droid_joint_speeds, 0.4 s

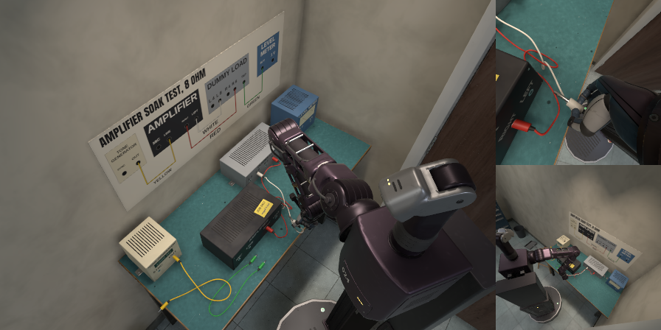R joints 24 80 -124 123 -7 -54 -92, 53 -363 78, 54 -3 -84, -81 -30 -51, 3, tips 16 28 90, 15 49 91, 5 38 53, -8 36 47, -18 35 42. Torso joints 870. Base. Camera 423 173 1234, -20 -59 -78, -94 34 -2

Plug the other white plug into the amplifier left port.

[-0.11, -0.23, 0.02, -0.43, -0.30, 0.18, 0.11, 1.00, 0.000, 0.000, 0.000, 0.000, 0.000, 0.000, 0.000, 0.000, 0.000, 0.000, 0.000, 0.000, 0.000, 0.000, 0.000, 0.000, 0.000, 0.000, 0.000]
